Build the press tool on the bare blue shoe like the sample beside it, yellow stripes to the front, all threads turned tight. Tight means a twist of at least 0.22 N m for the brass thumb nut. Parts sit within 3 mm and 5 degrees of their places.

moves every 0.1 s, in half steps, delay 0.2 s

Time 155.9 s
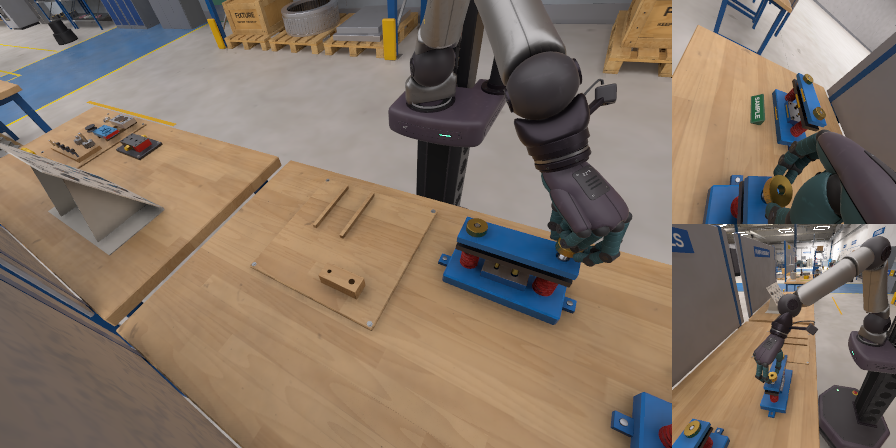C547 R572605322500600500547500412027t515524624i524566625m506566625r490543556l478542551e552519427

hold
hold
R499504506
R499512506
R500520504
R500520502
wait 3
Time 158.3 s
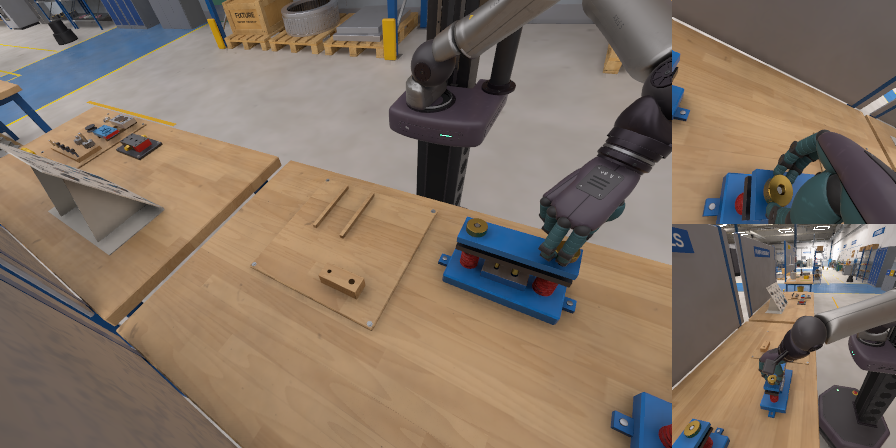C547 R572608322501600500409500458027t515525624i524567625m505567625r490543556l478542551e604544425

hold
hold
hold
R482500502t501507498i500497499m500495498
R466500498t499500500i500499500m500499500
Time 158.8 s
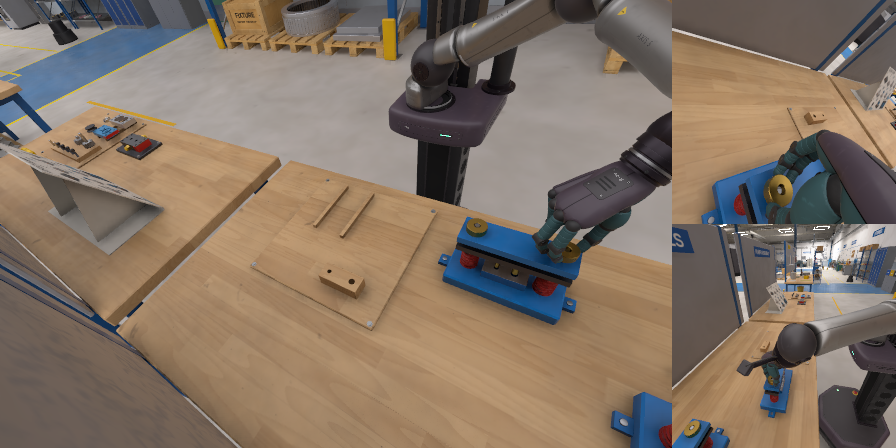C547 R572609322499600500401499486027t515525624i524567625m505567625r490543556l478542551e604551418

R463500490498494500500t500498500i500503500m500503500
R468500482498488500500t500500499i500506501m500507501
R474500479500484500500t501501499i500510500m500511500r500499502l500499501
R474500479500484500500i500508500r500497503l501497503
R472498483500482502500t503509500i500505500m501505500r500498506l501498505
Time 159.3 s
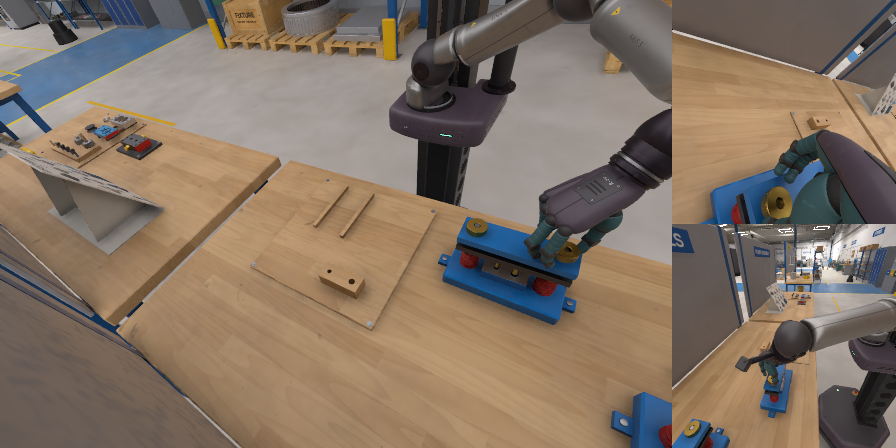C547 R568609320500600500402500481045t513510624i524570625m505570625r490543556l478542551e602550417

R469498490498482502500t502513500r500499504
R468498502498482502500t500516500l500500502
R469498510500482500500t496519500r500500502l500500502
R474498519500482500500t493520499i500501500
R481500526500482500500t487517499r500500502
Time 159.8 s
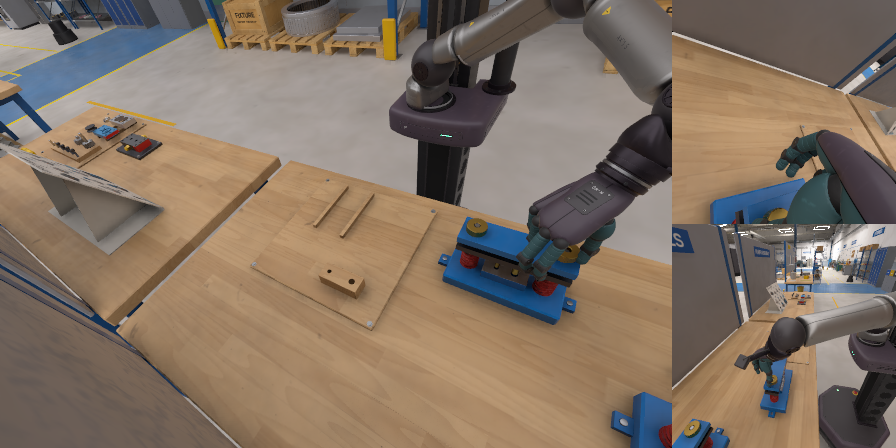C547 R565609317500600500405500469055t525507624i524577625m506577625r490540562l478539556e600548417

R496500532500480502500t484507499r500500502l501500502
R513500528500480502500t487498500r500500502e516482532
R522500517500480502500t492493500r500500502l500500502e515488526
R525500509500480500500t496490501l500500501
R526500501500480500500t500489501
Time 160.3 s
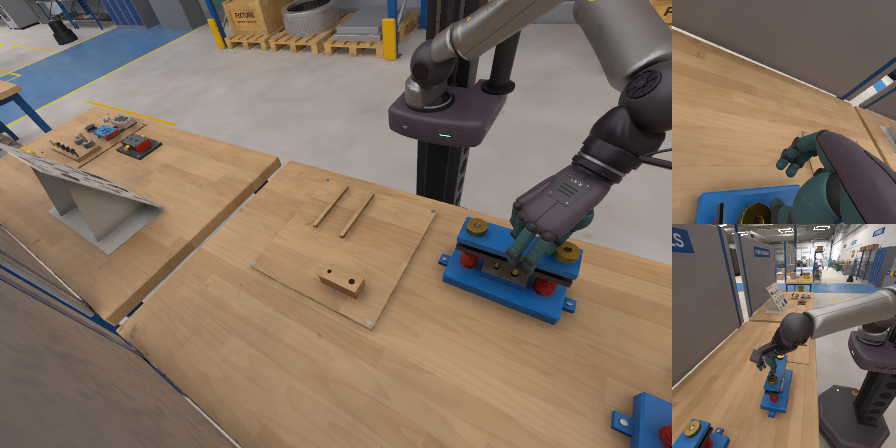C547 R562609321500600500410500457033t511530622i524577625m506577625r490540565l479539559e600543422

R529500493500480500500t502487502
R528498485500482500500t505487502
R523498477498482500500t508490502
R514498471498482500500t511495501
R502498470498482500500t513500501
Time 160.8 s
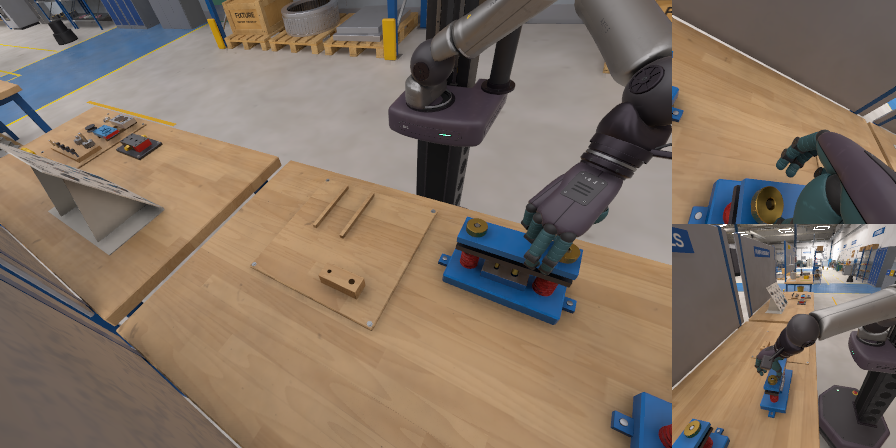C547 R568609321500600501417500444049t504513623i524577625m506577625r490540566l479539560e601541425

R491496473498482500500t512505501
R485496478498482500500t509509501
R478496485498482500500t505512500
R473498493500484500500t501513500
R471498503500484500500t498514499
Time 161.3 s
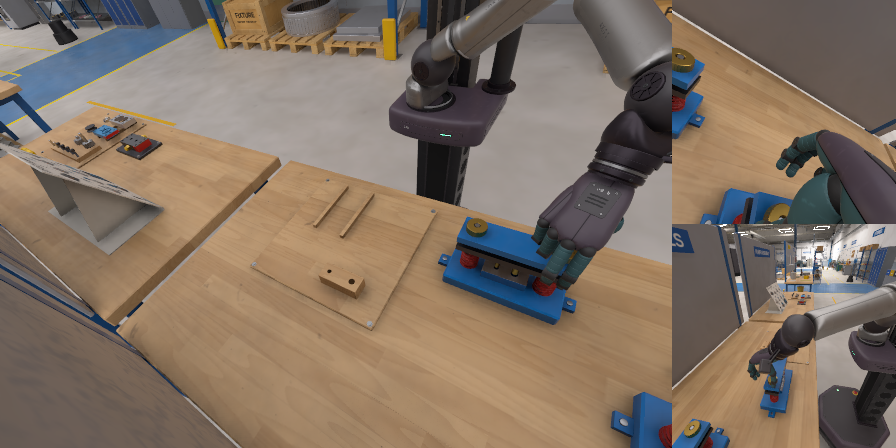C547 R568609315500600500425500433056t521506625i524577625m506577625r490540566l479539560e598540422

R473498511500482500500t493512499
R480498520500482500500t489511499
R483498526500480502500
R488498529500480502500t483505500
R498500532500480502500t478496501
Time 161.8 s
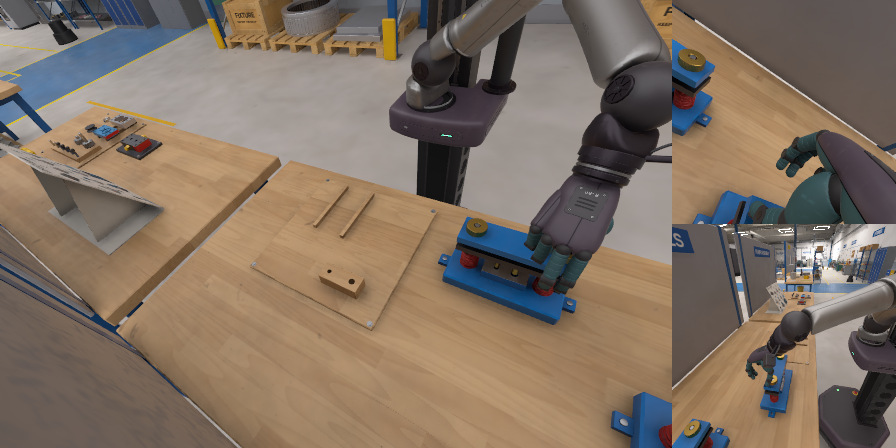C547 R566609315501600500434500425041t532521623i524577625m506577625r490540566l479539560e594536423

R517502526500480500500t481487502
R530504518502480500500t485482502
R536504504500480500500t493481502
R533502496500480500500t498484501
R528500487498482500500t503489501
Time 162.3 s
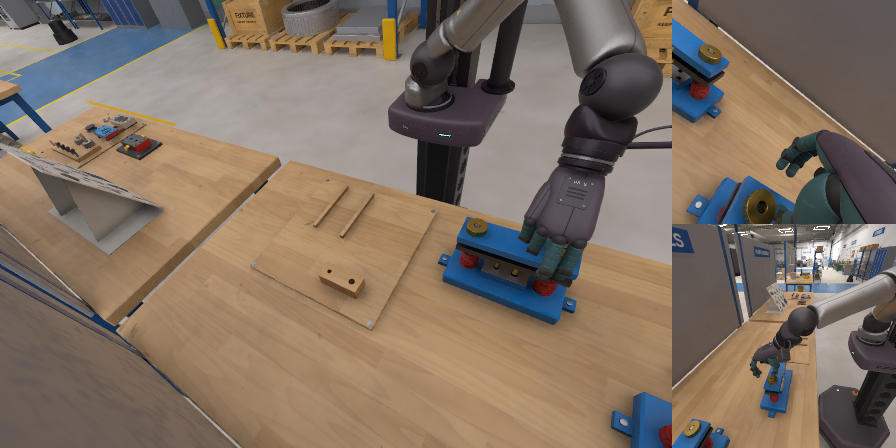C547 R566609319500600500445500417040t504523622i524577625m506577625r490540566l479539560e592531428

R520498480500482500500t506495501
R513498475500482500500t509500501
R503496474500482500500t512504502
R495496475498482498500t514509502
R485498478498482500500t511514501
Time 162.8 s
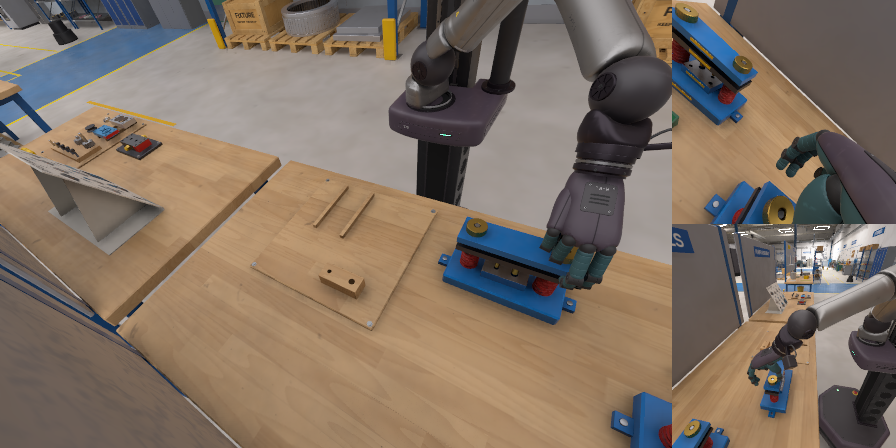C547 R572610316500600501457501410060t505502623i524577625m506577625r490540566l479539560e589530426

R478498485498482500500t506518500
R473498493498482500500t500520500
R469498502498482500500t497519499
R470500513500482500500t494514499
R475500521500482502500t489510499
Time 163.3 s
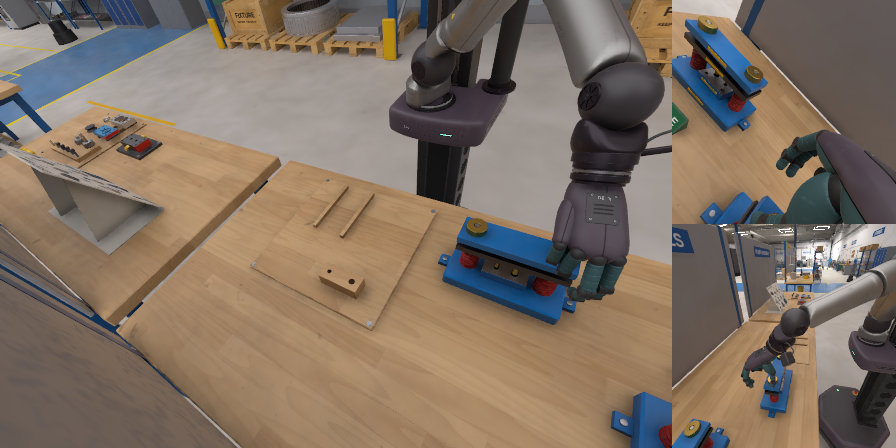C547 R571609312501600500470500405050t528512624i524577625m506577625r490540566l479539560e583529423

R483500528500482502500t486501501
R498498532500480500500t486492502
R510500531500480500500t485487502
R521502527502480500500t487480503
R530502520502480500500t493477503
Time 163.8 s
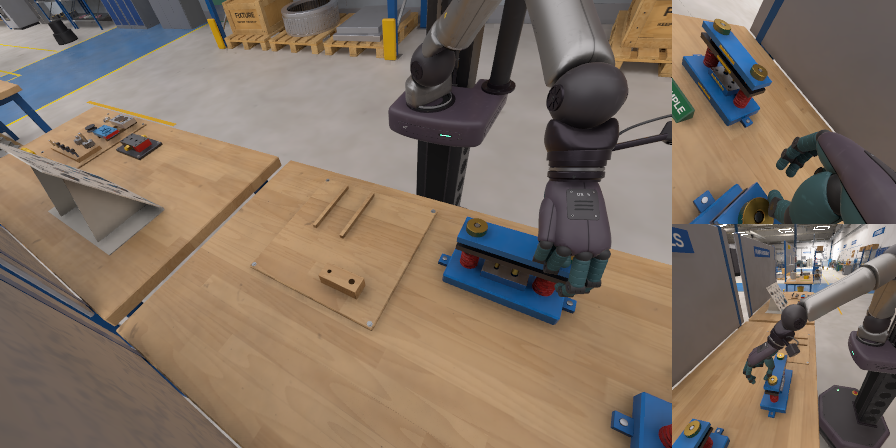C547 R567609315500600499482499402026t516536621i524577625m506577625r490540566l479539560e576525425

R533504510500482500500t499478502
R532500504500482500500t504484501
R516500520t508492501
R498498536t511499501
R487500539t509504501
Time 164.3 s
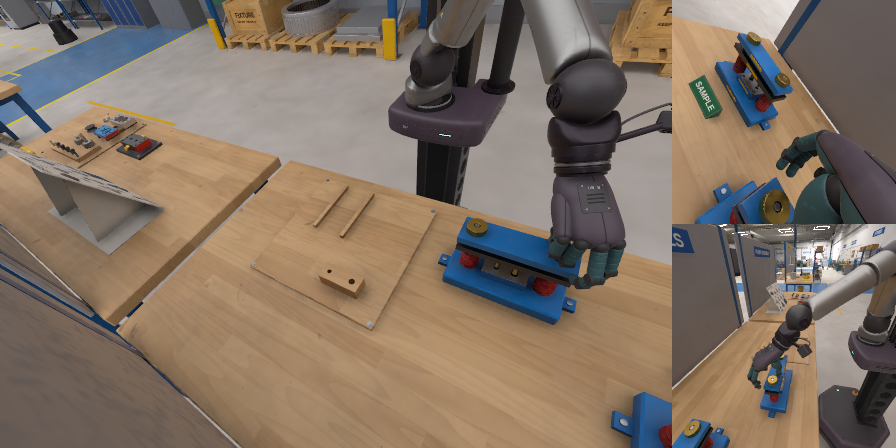C547 R573609318500600500496500400056t505507624i524577625m506577625r490540566l479539560e573522427

Rt505509500
Rt502509500
hold
hold
R498496486
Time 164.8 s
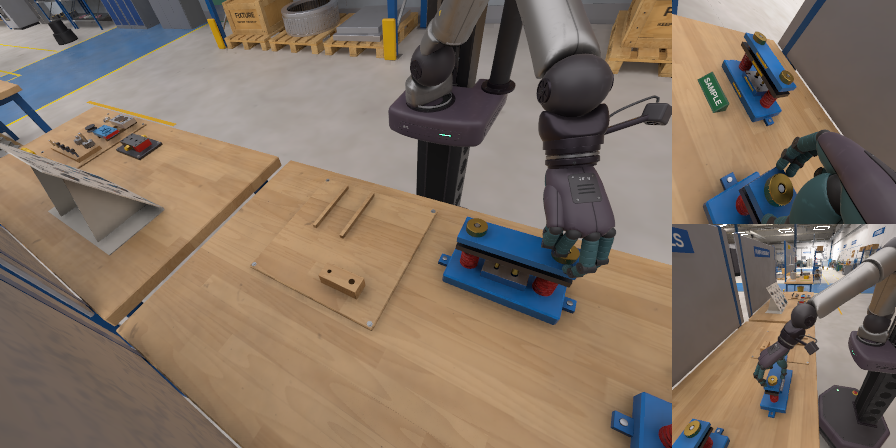C547 R572610323500600500497500400048t515514624i524577625m506577625r490540566l479539560e571520430

R500496470
R506498466500496500500
R515500478500494500500
R518498486498490500500t501507500e504510486
R518498484498490500500t502511500
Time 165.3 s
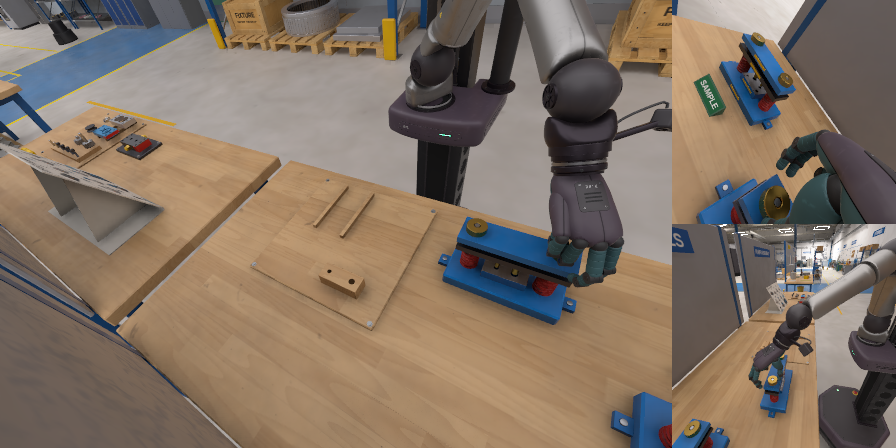C547 R572610318500600501498501400053t514509624i524577625m506577625r490540566l479539560e571522427

R515498480498490500500t503513500
R507498477498490500500t502516499
R497498477498490500500t500518499
R488498478498490500500t497519498
R480496483498490500500t494515498
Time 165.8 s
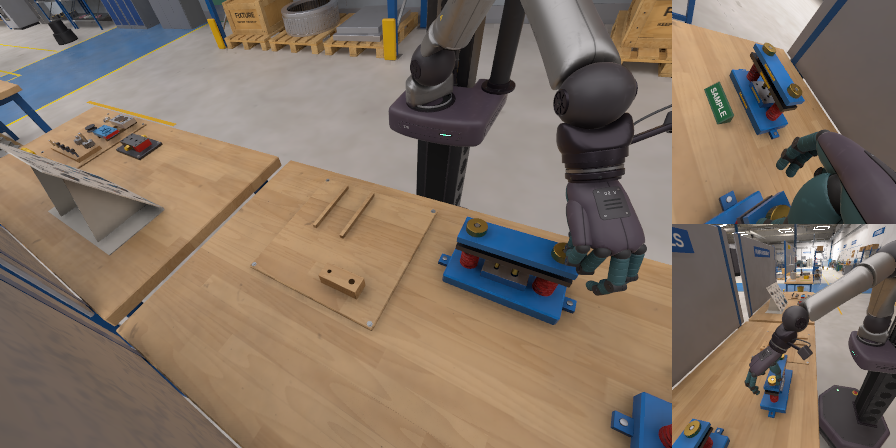C547 R576610315500600500505500400052t520510625i524577625m506577625r490540566l479539560e571524424

R477498489500490500500t491508499
R476498497500490500500t490502500
R476498501500490500500t491496500
R475500491t493492501
R472500483t496489501
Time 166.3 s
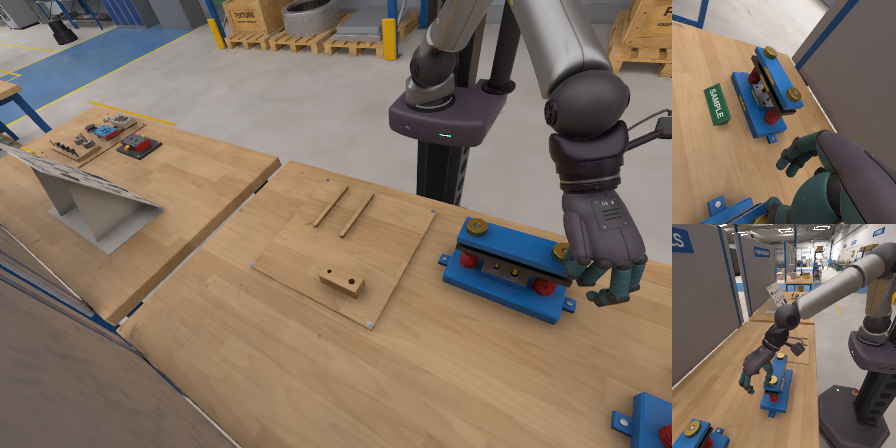C547 R573609311500600500512500401033t516530623i524577625m506577625r490540566l479539560e567525421

R468500496t500491501
R467498526t504494501
R477498558
R496496570
R523498563
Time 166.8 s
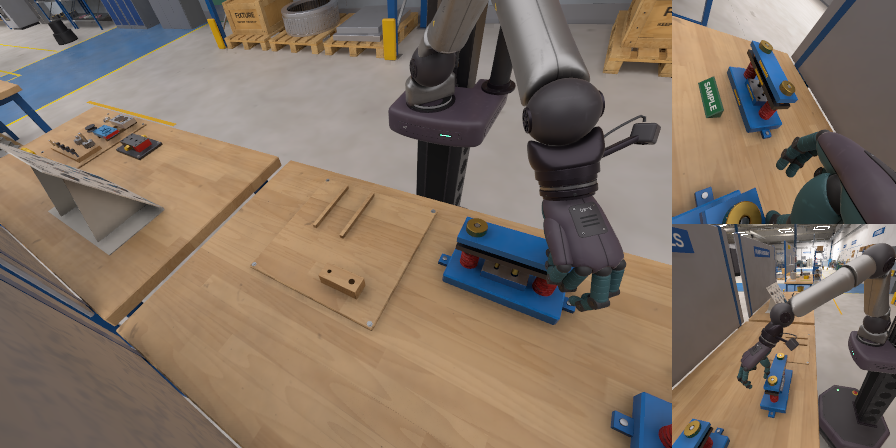C547 R567610312500600500514500401045t513517624i524577625m506577625r490540566l479539560e562525420

R542498549t501500500
R537498531
R520498517
hold
hold
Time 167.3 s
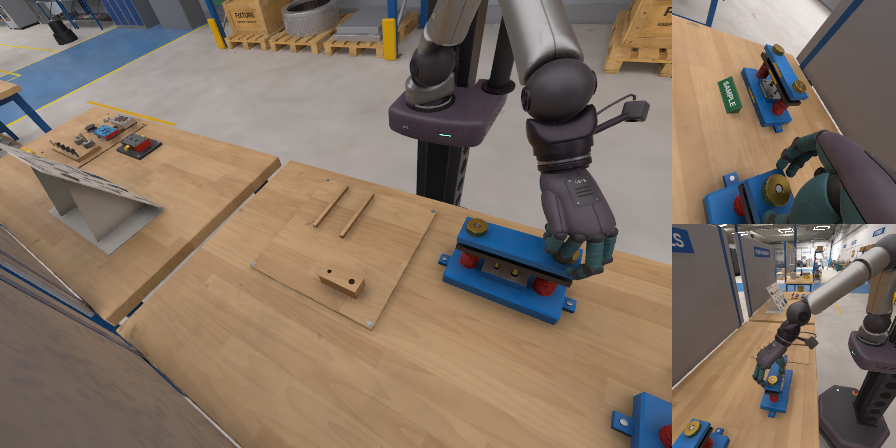C547 R572610322500600500514500401046t515517624i524577625m506577625r490540566l479539560e563519429

hold
Rt500505500i500496500m500495500
hold
Rt500505500i500496500m500495500
Rt500504500i500496500m500495500
Rt500504500i500496500m500495500
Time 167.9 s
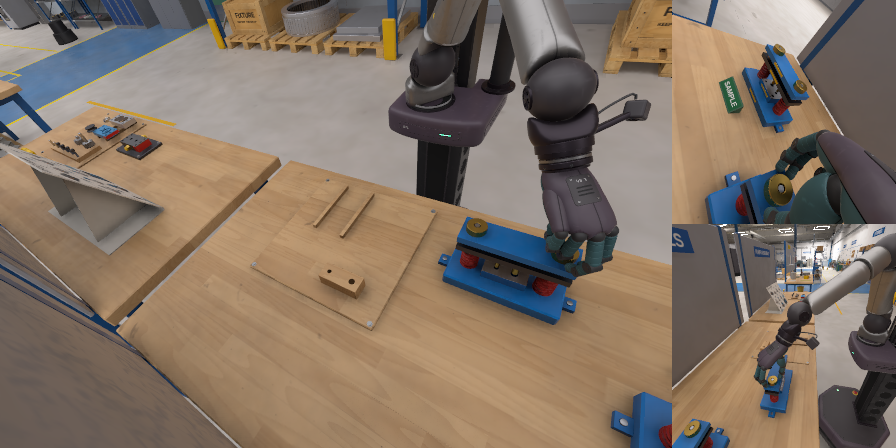C547 R572610323500600500514500401038t515521624i524574625m506573625r490540566l479539560e564519429

Rt500504500i500496500m500495500
Rt500504500i500496500m500499500
Rt500499500i500496501
Rt500503499i499500500m500497499
Rt500509498i499498499m500494498r500500498l500500499
Rt501513497i499496498m500492497r500500497l501500497
Ri500495499m500493498r500500497
R500498504500510500500r500500497l501501497
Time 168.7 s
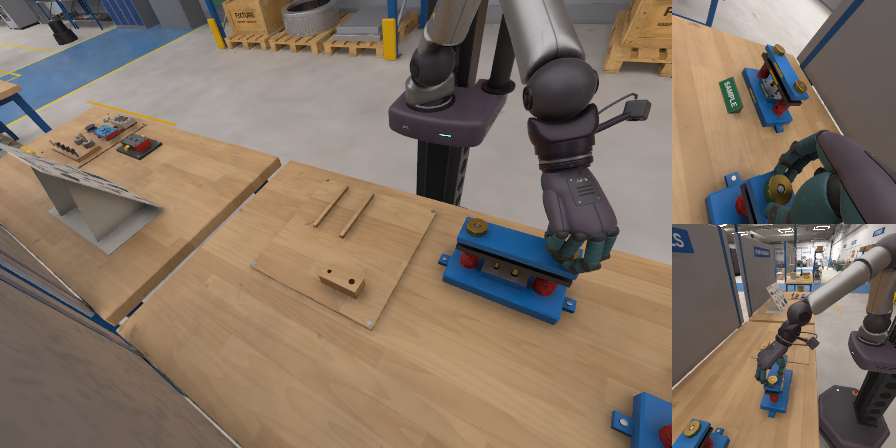C547 R572610323500600500514500401028t515525624i523569625m506568626r490540565l479539559e564519429

R500498504500528500500t501512497i499495499r500500497
R500500504500554500500m499493498r500500497l500500498
R500500502500580500500r500500497l500500498
R500500502500598500500e654558508
R498498502500612502500t501513497i499494498m500491497r500501497l500501498
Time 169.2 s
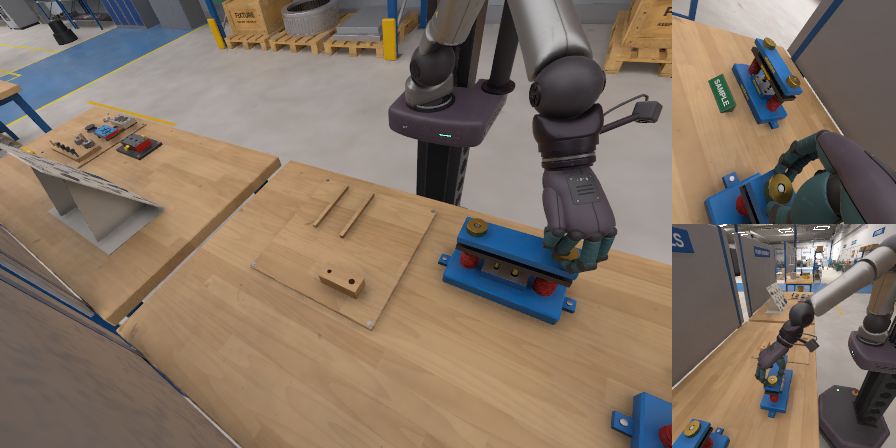C547 R572610323500600500500500400027t515526624i524568625m506568626r490540560l479540555e570519430

R498498502500624502500t501515496i499493498l500501498
R498496502500630502500t501516496m500491497
R498496502500634502500r499501499l500501499
R498496502500634502500
R498498504500632502500r500501499l500501499
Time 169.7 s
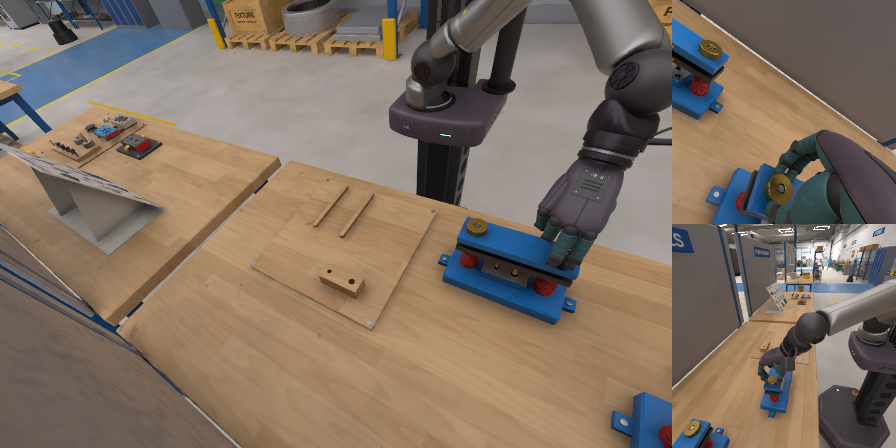C547 R572610323501600500427501432026t515526624i524568625m506567625r490541557l478541552e600536429

R498498504500630500500
R498498504500624500500
R497498506502590498500
R497498506502548498500
R497496506
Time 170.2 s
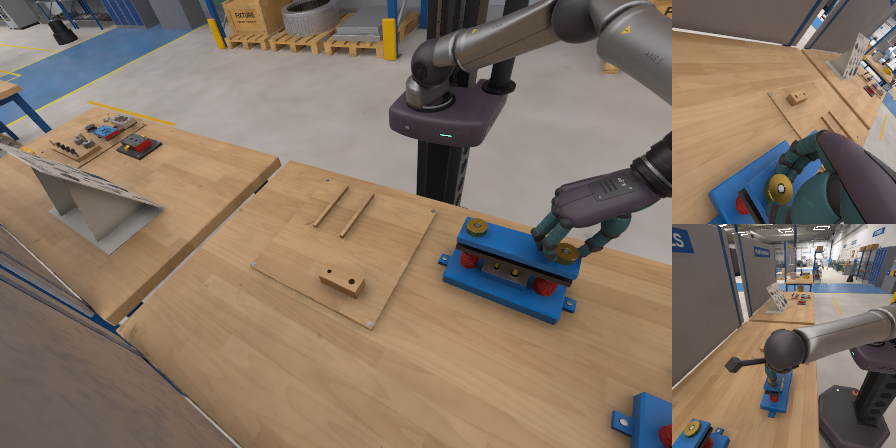C547 R572610322499600499402500522026t515526624i524568625m506567625r490542556l478542551e599559409

hold
hold
R498496504500492498500t501513497i499494499m500493498
R498496504500480498500t500505499i500498500m500497499
R498496504500456498500t500499500i500501500m500501500
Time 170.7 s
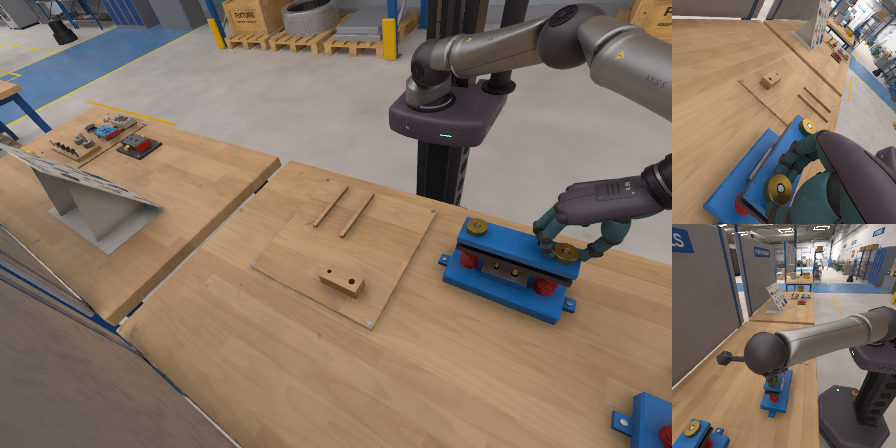C547 R572610322499600500409499542026t516526624i524568625m506567625r490542556l478542551e593563402

R498496504500428500500t499497500i500503500m500503500e560456568
R498498504500400500500t499496500i500505500m500505500
R500498504500378500500t499494500i500505500m500507500r500498503l500499501
R498498504500368500500t499496500m500505500r500498506l501498505
R500498504498362500500r500499505l500498504
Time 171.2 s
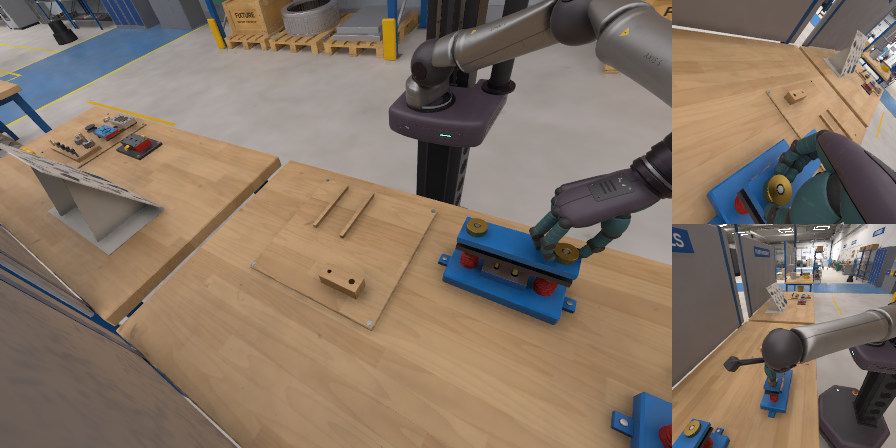C547 R572610323500600500400500506033t516523624i524571625m506570626r490542556l478542551e602556413

R500500504498362500500r500500503l501498504
R500500502498362500500r500500502l501499504
R500500502498372500500r500500502
R500498502498382500500r500500502l500500503
R504498502498392500500r500500502
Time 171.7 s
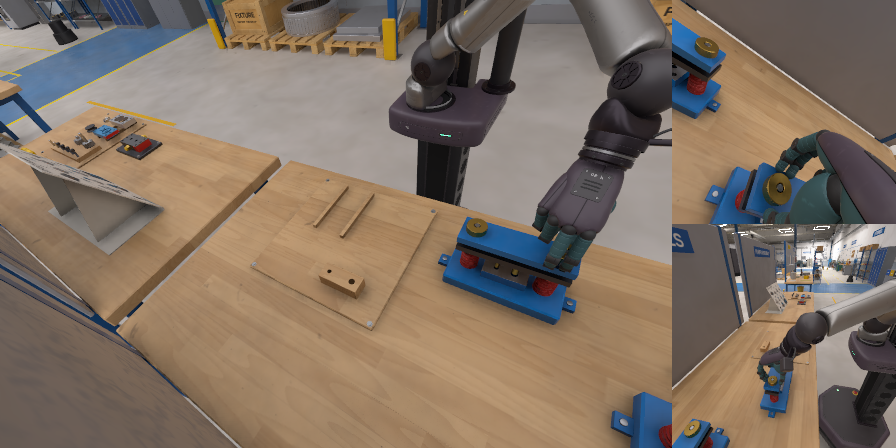C547 R572610323501600501440502420041t515519624i524574625m506575625r490540562l479539557e595532431

R504498502498394500500r500500502
R505498505498396498500i501495500e352484472
R503498504498390498500
R506496503500380496500i500498501m501497499
R507496505500370496500m502495499
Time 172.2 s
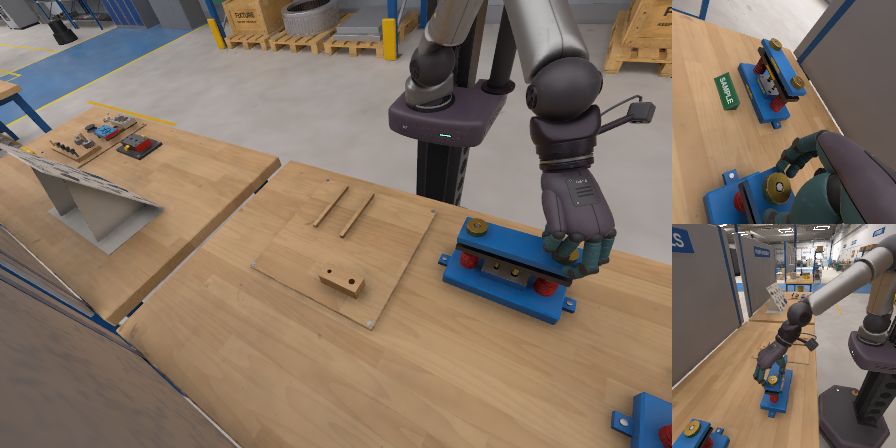C547 R571610323499600501518501402043t515519624i524575625m505578626r490540565l479539560e563519428

R509496507500362496500m502493498
R515496512503358494500m504492498
R520498517505356495500m506492498e458604396
R497496506500388496500i500501499m502499500e480592413
R492498501500434496500m500502501
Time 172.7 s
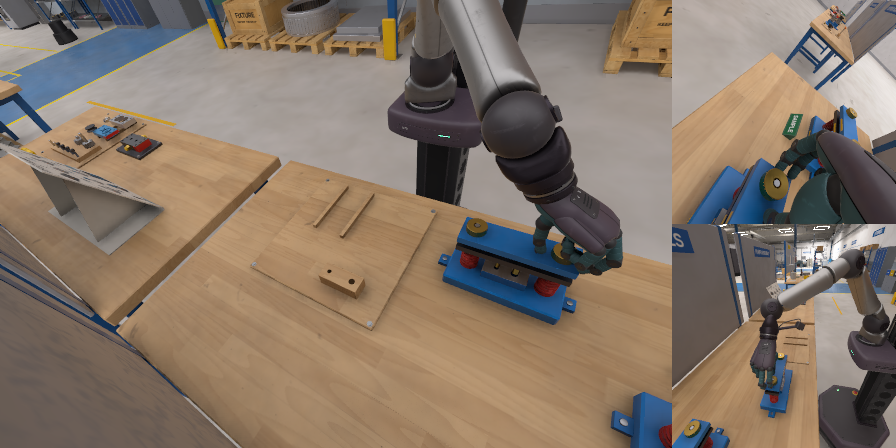C547 R572610322499600500589501455040t515518624i523574626m505574625r490540565l479539560e540528415

R494496503500474498500
Rm500502500
Rm500501500
hold
hold
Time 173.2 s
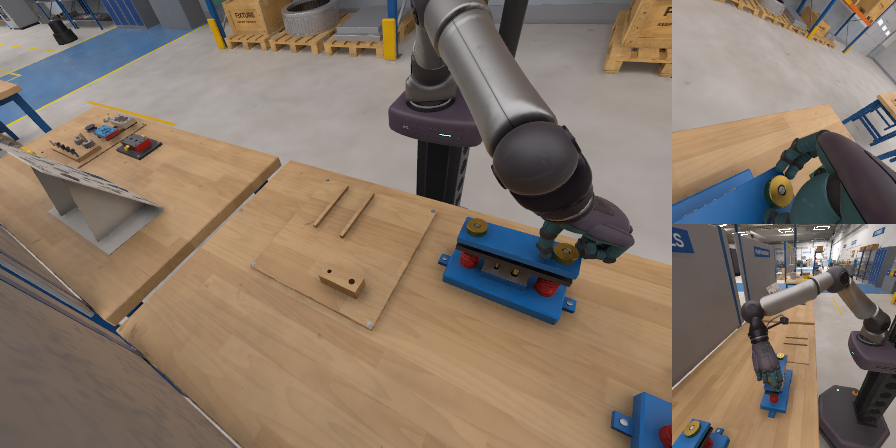C547 R572610323500600500600500504041t515519624i524575625m507574625r490540565l479539560e538539404

R498498502
R500498500
hold
hold
hold
Rt500502500m500499500
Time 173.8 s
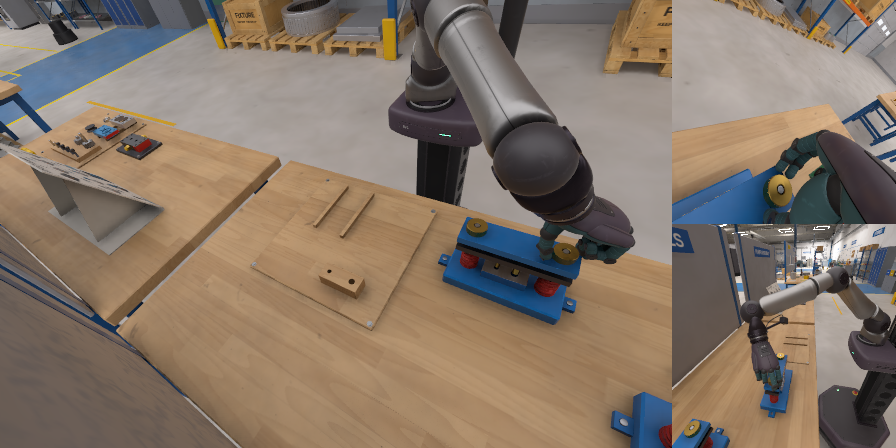C547 R572610322500600500600500504041t515519624i524575625m507575625r490540565l479539560e538540404

Rt500505500i500496500m500495500
Rt500505500
Rt500505500i500496500m500495500
Rt500504500i500496500m500495500
Rt500499500i500496500m500495500
Rt500499500i500496501m500499500
Rt501508498i500498499m500496498
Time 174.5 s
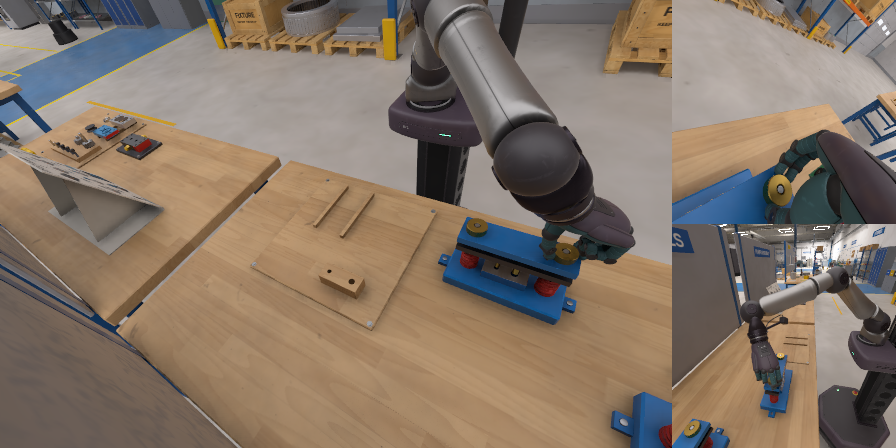C547 R572610322500600500600500504030t515524625i524569625m507568626r490540565l479539560e538540404

Rt502523494i499493498m499491496r500500498l500501498
Rt503534488i498487496m499485494r500500497l501500497
Rt504535486i498485495m499484493l501501497
R500498504500512500500i498483495m499483493r500500497l501501497
R500498504500530500500r500500497
R502498504500562500500l500500498
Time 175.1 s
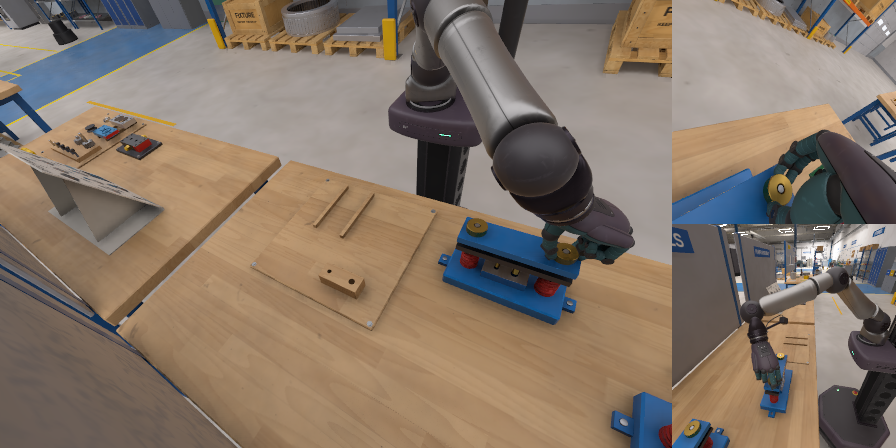C547 R572610322500600500600500504025t515527624i524567625m506567625r490540563l479540557e538540404

R502498502500592500500t503526491i498488496m501487495r500500497l500500498
R502498502498612500500t502524493i498489497m501488496l500500498
R502498504498622500500t503528491i498487496m500486495r499501497l500501498
R500498504498624502500t503532488i498486495m499485494l500501498
R500500504500624502500t504535486i498484495m499483493
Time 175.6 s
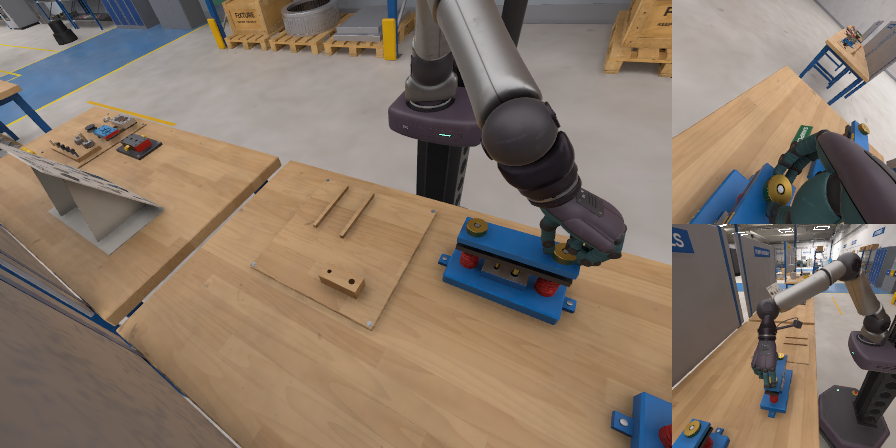C547 R572610322500600500586500450026t515526624i524567625m506566625r491540558l479540553e539529414

R500500504500618500500r500501499l500501499e624470555
R500500502498610500500t505534486r500502499
R500500502498604500500
R500500502500604502500
R500500502500608502500
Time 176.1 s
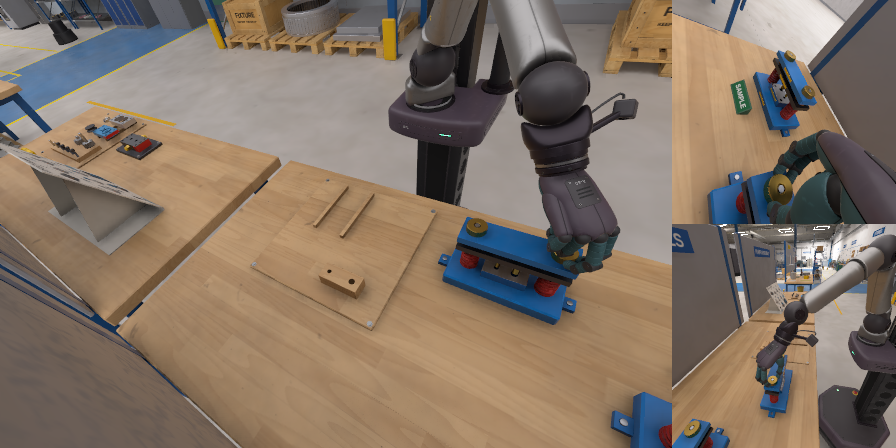C547 R572610323501600501516501401025t514527624i524567625m506566625r490542556l478542551e560519428

R500498502500614504500
R500498502500620504500
R500496502500624504500
R500496502500626502500
R500496502502626502500
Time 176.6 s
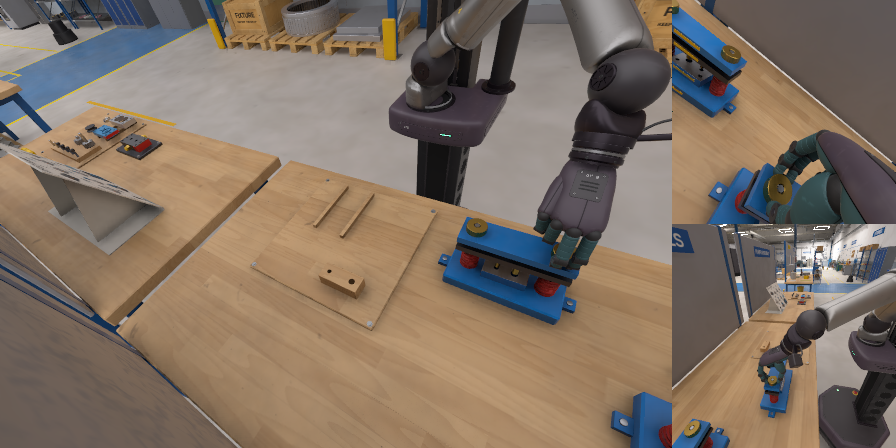C547 R572610323501600500439501421025t515527624i524567625m506566625r490543556l478542551e593529431

R500498502502626502500
R500498504502598502500
R500498504502558502500
Rt509534486
hold
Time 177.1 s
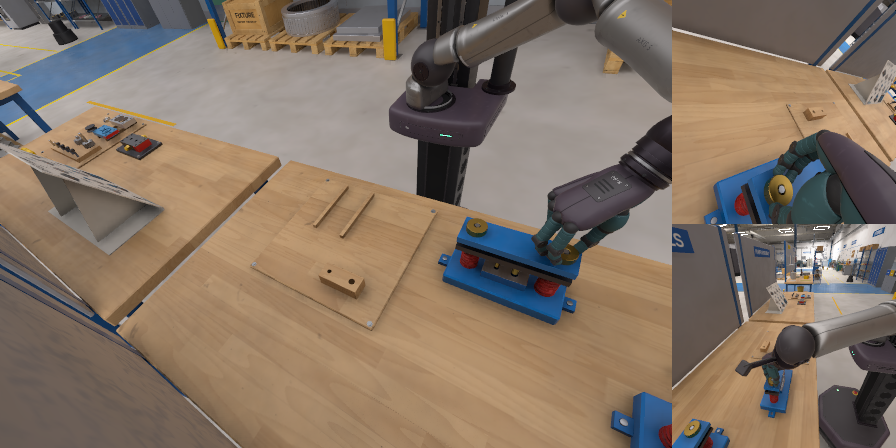C547 R572610322500600499400500494025t511527624i524566625m506567626r490543556l478542551e604551417

hold
R500498504500492500500t509531489i497486495m499483493
R500498504500482500500t504515496i499493498m500492497e512494516
R500496504500456500500t499500500i500501500m500501500
R500498504500432500500t499498500i500502500m500503500
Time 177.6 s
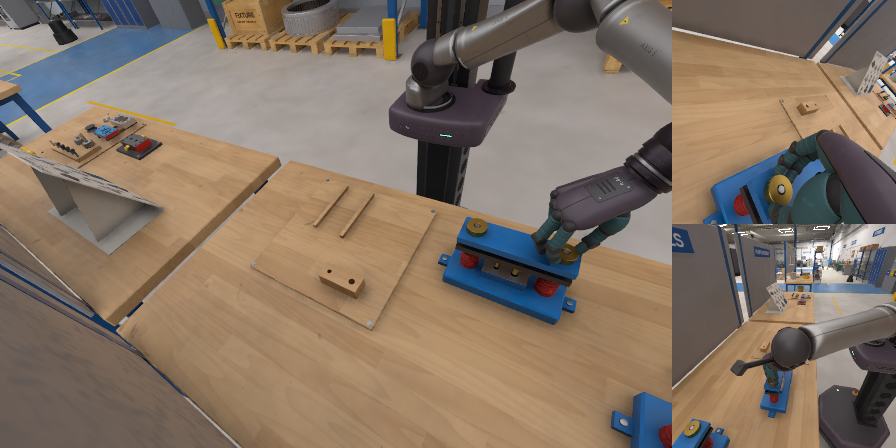C547 R572610322500600500400500496025t512526624i524566625m506567626r490543556l478542551e603554415

R500496504500406500500t499496500i500504500m500505500
R500498504500400500500t500492500i500509500m500508500r500499502l500499501
R500498504498424500500t502494500i500507500m500505500r500498506l501498505
Rt502497500i500502500r500500505l500499503
Rt502500500r500499503l501498504
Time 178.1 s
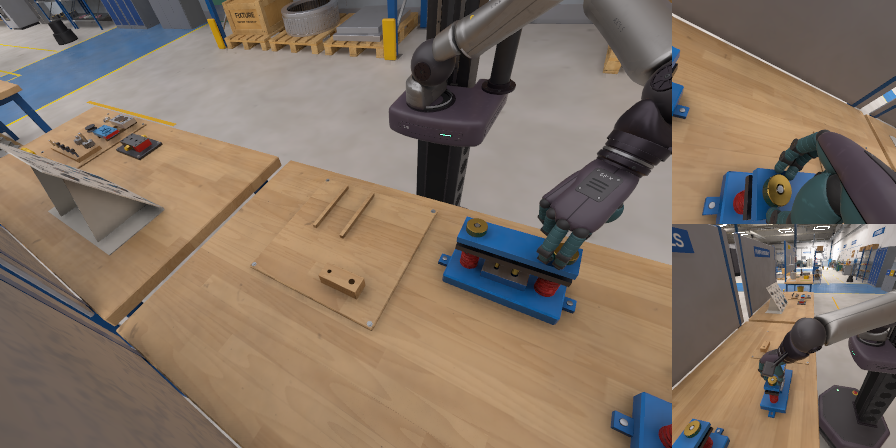C547 R572610323500600501417501444040t512519624i524574625m506574626r490542557l478541552e603542426

Rt501501500i499499500r500500502l501498503
Rr500500502
R498496502500500500500t501505500i500496500m500494500r500499504l500500503
hold
R500498502t500505500i500496500m500494500
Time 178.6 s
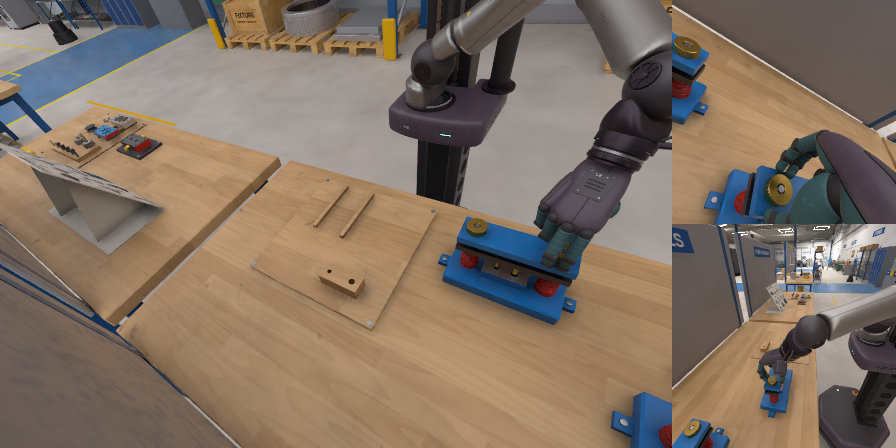C547 R572610323500600500424500435041t515519624i523574625m506575626r490541563l479538558e601537429

Rt500504500i500496500m500494499
Rt500504500i500496500m500494500
R500498504t500499500i500496500m500499500
Rt500506499i499498500m500496499
Rt502520495i499492498m500490496r500501498l500501498
Rt503531489i498487496m499485493r500500497l501500497
Rt502524492i498489496m499487494r500500497l501501497
